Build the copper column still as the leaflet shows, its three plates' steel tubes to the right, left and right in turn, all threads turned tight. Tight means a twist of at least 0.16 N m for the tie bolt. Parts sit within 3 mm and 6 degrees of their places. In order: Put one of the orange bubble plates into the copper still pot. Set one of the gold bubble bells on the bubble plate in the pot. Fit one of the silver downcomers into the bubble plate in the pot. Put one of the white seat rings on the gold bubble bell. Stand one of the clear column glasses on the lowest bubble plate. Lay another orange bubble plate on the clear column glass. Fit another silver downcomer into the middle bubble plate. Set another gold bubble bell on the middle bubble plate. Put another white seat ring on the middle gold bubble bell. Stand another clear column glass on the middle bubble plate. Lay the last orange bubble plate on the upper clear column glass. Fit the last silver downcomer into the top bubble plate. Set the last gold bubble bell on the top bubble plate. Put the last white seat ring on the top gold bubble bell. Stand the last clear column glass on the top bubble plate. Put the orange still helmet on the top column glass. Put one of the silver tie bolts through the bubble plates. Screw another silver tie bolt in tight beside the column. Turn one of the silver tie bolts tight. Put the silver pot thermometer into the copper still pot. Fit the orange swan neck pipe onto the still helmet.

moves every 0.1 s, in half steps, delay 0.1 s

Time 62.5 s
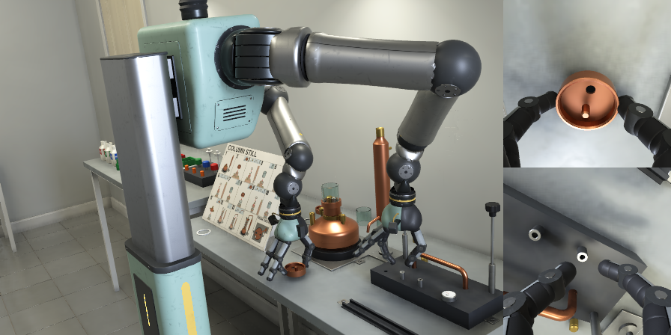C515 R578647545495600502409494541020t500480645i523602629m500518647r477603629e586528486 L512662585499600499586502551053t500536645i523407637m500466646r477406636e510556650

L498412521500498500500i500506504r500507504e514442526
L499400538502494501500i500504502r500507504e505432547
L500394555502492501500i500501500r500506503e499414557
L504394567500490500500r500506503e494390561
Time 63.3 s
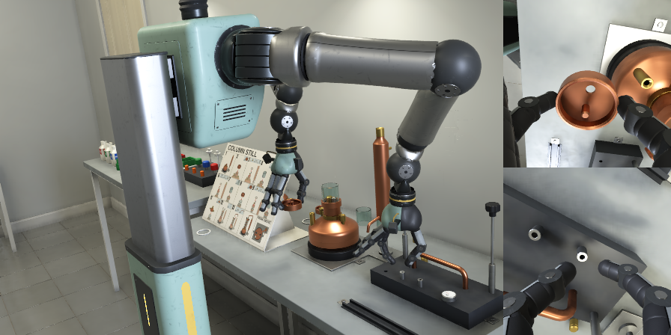C515 R578647546495600502409494541020t500480645i523602629m500518647r477603629e586528486 L516620607499600499579502561053t500536645i523416643m500466646r477421645e507521671

L559406553500490500500e466416523
L577424532500494500500
L589444513500496500500
L586468497
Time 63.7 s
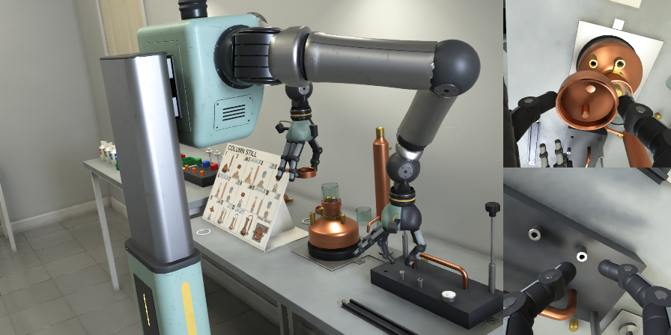C515 R578647545495600502409494541020t500480645i523602629m500518647r477603629e586528486 L531603616499600499575502566053t500536645i523416643m500466646r477422645e500502677

L577482488
L555490488
L532494492
L509498497
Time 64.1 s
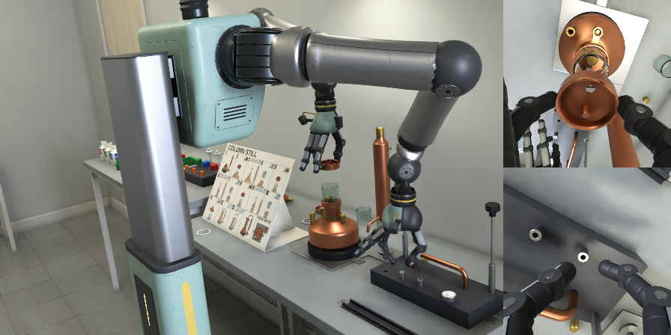C515 R578647545495600502409494541020t500480645i523602629m500518647r477603629e586528486 L546599614498600499575502567053t500536645i523416643m500466646r477422645e506500670

hold
L497498501
hold
R498502499 L497502501
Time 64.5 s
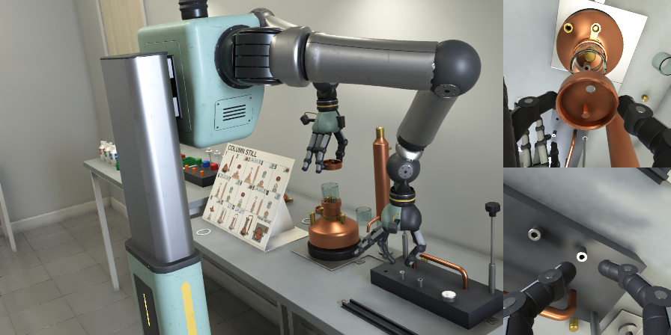C515 R578647546495600502409494541020t500480645i523602629m500518647r477603629e586528486 L547599614499600499575502567053t500536645i523416643m500466646r477422645e507500669

R499512497 L496516502
R499520497 L491530506
R500526500 L488544511499500497500
R500528500 L487550513
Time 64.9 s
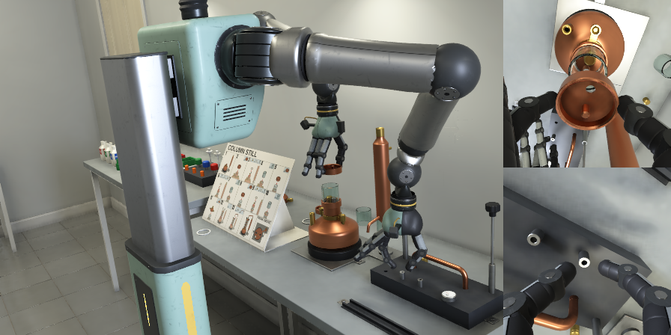C515 R578650545495600502409494541020t500480645i523602629m500518647r477603629e586529487 L546604615499600499575502567053t500536645i523416643m500466646r477422645e507502669

R497522501 L490542508499502497500e501522503
R497512501 L495530504
L496520499
L496514499
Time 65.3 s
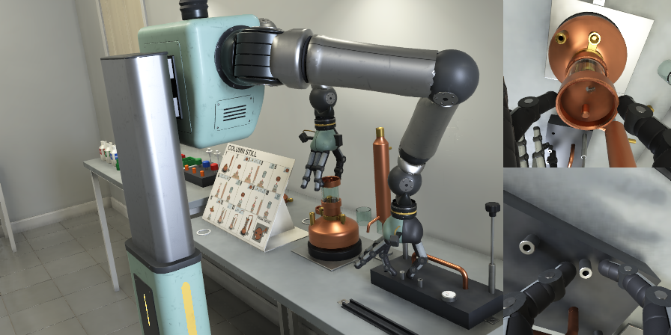C515 R578655545495600502409494541020t500480645i523602629m500518647r477603629e586532488 L545613616500600499575501566053t500536645i523416643m500466646r477422645e507507671

R497498501
hold
hold
Rm500499500 Lt500489498i500495497m500516497
Rt500504500m500496500 L497500501t500495499i500498499m500507499
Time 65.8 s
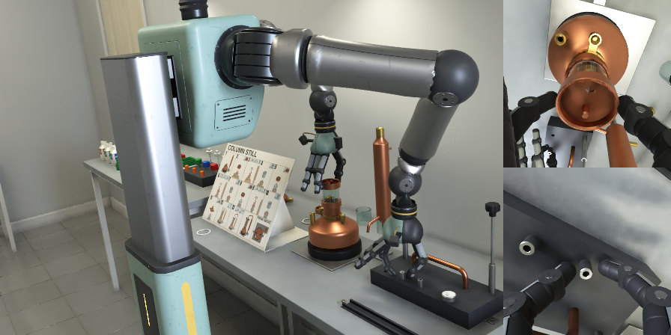C515 R578655545495600502409494541020t500480645i523602629m500518647r477603629e586532488 L545614616500600498575501566053t500536645i523416643m500466646r477422645e507509671

Rm500495500 Lt500501500i500501500m500500501
Rt500505500m500495500 L497498501i500502501m500499500
Rt500505500m500495500 L497484501t500501500
Rt500504500m500495500 L497468501t500501500m500500499
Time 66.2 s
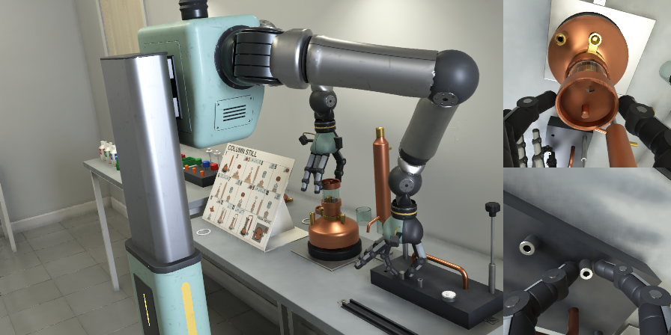C515 R578655545495600502409494541011t500484645i523602629m500513647r477603629e586532488 L545614616500600499575501566056t500538645i523417643m500464647r477422645e507509671

Rt500502500m500495500 L496450499t500502500i500496498m500499500r500496498
R497494501t500503499m500494498r500499501 L490442501t500505500i500493495m500495500r500490495
R497482501t500507497i500497503m500489494r500494505 L478446500i500489493r500486492
R497468501t500510495i500493506m500484491 L463462502i500491493r500486492
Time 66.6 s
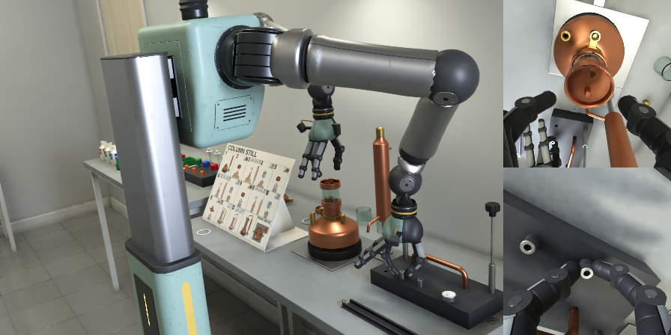C515 R578654545495600502409494541008t500485645i523602629m500511647r477602629e586532488 L544603616501600498575501566061t500540645i523412640m500462647r477416642e505503672

R497456501m500485493r500494505 L441490502i500489492r500488492
R496450502t500511496i500493505r500494505e501472491 L426518504i500491493r500490493
R487446513i500493505r500494505 L413546505r500493494
R477444528498498499500i500493505r500493505 L406564505i500497497e483540522
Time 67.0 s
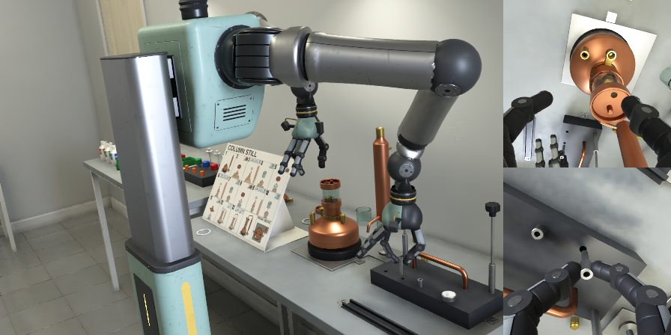C515 R578644545495600503409494541006t500487644i523594636m500510646r477595636e586527485 L531603617501600499575500566065t500542645i523400631m500460647r477400632e501502677

R466432545498486499500i500493504 L402576507
R455420557500472500500i500494504m500484493 L406578508500498500500i500499499r500496496
R450416565500460500500i500495503r500496502 L408580509i500496497r500496496
R447414570498450499500i500495503r500496502e523456585 L410580510502498501500
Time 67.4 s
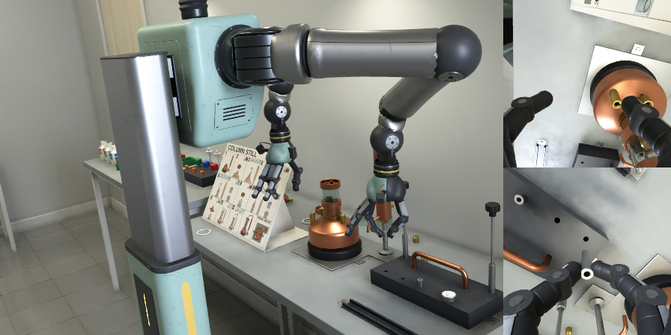C515 R570629556495600502404495527006t500487645i523586641m500511646r477589640e588522491 L510620618500600498575501566065t500542645i523400632m500460647r477401633e496513682

R445414576498446499500i500497501r500496502e520448601 L409580512i500498498
R445414581499444502500r500495502e511446608 L407580513500498500500e441588528
R445418584499444502500i500498501r500495502e502446609 L407578518e407600537
R447424587500446500500i500496502r500495502e489428615 L406574522500496500500r500496496e377598539
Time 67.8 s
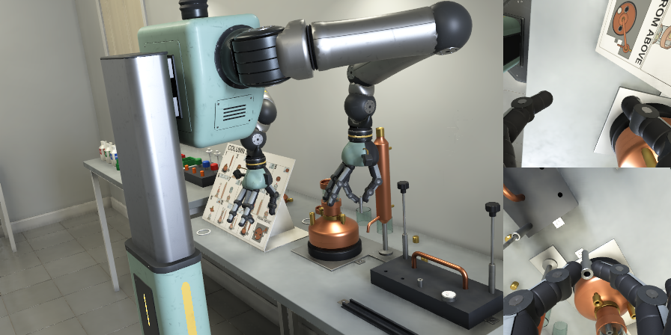C515 R558610573495600499401495486006t500487645i523582643m500511646r477583643e592511512 L491638620500600499574501567065t500542645i523397629m500460647r477402633e488530686

R450432594500448500500r500496502e477426619 L405570528501496498500e349580537
R456442600500452500500e470446614 L403564535e328552533
R461462606500464500500e466472610 L403554546501498498500e315516527
R470480607500480500500e464490603 L411542556501496498500r500496496e313488516
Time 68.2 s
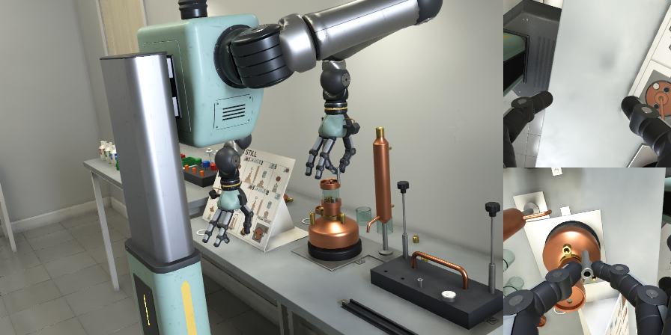C515 R548596595496600497413495450006t500487645i523579645m500511646r477578645e588497537 L469653627500600499572501569065t500542645i523397629m500460647r477402633e457548694

R481500598500492500500e465504587 L420530572e326458506
R488514581 L425518585e345438496
R494518556502500501500 L437506595499498497500
R499516535 L445498605501498498500r500496496
